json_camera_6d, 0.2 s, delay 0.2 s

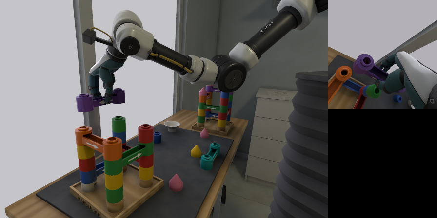R -187 -32 586, -1 96 27, -81 -16 57, 26, tips 16 27 124, 24 68 125, 6 68 125, -10 43 55, -22 42 51. Base. Camera 410, 2 -96 -27
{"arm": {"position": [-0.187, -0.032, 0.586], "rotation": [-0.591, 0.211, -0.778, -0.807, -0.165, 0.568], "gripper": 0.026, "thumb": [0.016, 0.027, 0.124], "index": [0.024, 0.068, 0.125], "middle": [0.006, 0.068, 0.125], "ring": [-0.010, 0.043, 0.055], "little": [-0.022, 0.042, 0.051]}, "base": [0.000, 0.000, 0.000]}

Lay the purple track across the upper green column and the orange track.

{"arm": {"position": [-0.197, -0.030, 0.580], "rotation": [-0.603, 0.201, -0.772, -0.798, -0.177, 0.576], "gripper": 0.011, "thumb": [0.017, 0.045, 0.119], "index": [0.023, 0.059, 0.123], "middle": [0.006, 0.060, 0.122], "ring": [-0.010, 0.044, 0.055], "little": [-0.021, 0.041, 0.051]}, "base": [0.000, 0.000, 0.000]}
